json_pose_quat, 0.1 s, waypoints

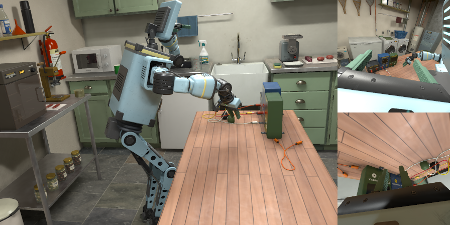R 370 -524 127, 45 21 -87, -41 91 0, 29. L 330 47 565, 41 -91 -7, -91 -41 -9, 110. Base. Camera -415 -1849 682, 28 90 -32, 94 -33 -8
{"right": {"position": [0.370, -0.524, 0.127], "rotation": [0.251, -0.200, 0.945, 0.055], "gripper": 0.029}, "left": {"position": [0.330, 0.047, 0.565], "rotation": [0.343, 0.596, -0.423, 0.590], "gripper": 0.110}, "base": [0.000, 0.000, 0.000]}

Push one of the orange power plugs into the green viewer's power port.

{"right": {"position": [0.369, -0.524, 0.127], "rotation": [0.253, -0.192, 0.947, 0.054]}, "left": {"position": [0.330, 0.046, 0.565]}, "base": [-0.019, -0.063, 0.044]}
